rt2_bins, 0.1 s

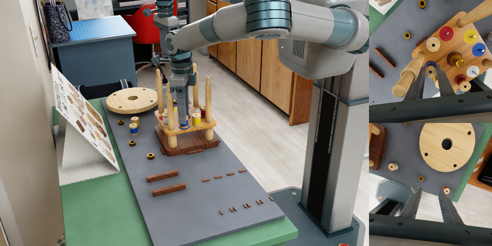R 517 -313 214, 0 0 -100, 21 -98 0, 45. L 586 95 137, 1 0 -100, -51 -86 0, 29. Base. Camera 917 1204 749, -25 -84 -48, -95 31 -5

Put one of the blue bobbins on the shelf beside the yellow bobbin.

0 128 128 128 128 128 128 166 128 128 128 128 128 128 168 128 128 128
